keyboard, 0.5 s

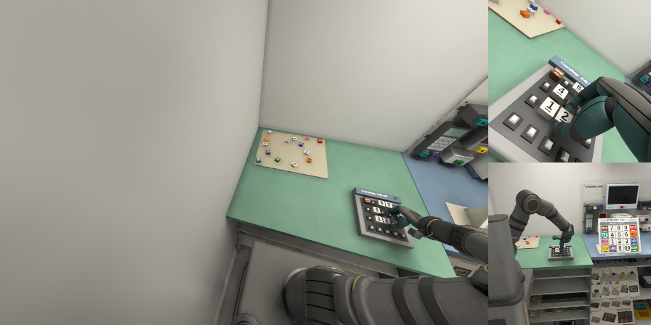R 521 591 218, -20 98 7, 27 -1 96, 10, tips 13 23 104, 13 54 105, 6 38 53. Base. Camera 638, 0 77 64, 100 0 0

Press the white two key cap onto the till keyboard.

> a3 r29 w4 q1 z5 thumb 0 -4 0 index 0 3 0 middle 0 0 1
